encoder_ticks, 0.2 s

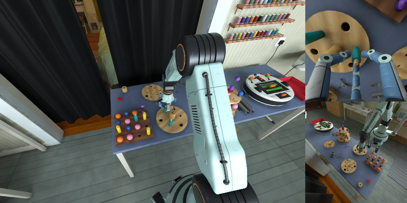R joints 21 37 100 5 37 -5, 464 -187 79, 0 1 -100, 94 -35 0, 29, tips 0 -23 146, 20 11 146, -19 11 146. Torso joints 277. Base. Camera 41 170 745, 58 -34 -74, -51 -86 0
2289,2464,3181,2109,2464,1993,29,0,-23,146,20,11,146,-19,11,146,277,0,0,2048

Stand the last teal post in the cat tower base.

2289,2463,3181,2109,2465,1993,34,0,-25,146,22,13,146,-22,13,146,277,0,0,2048
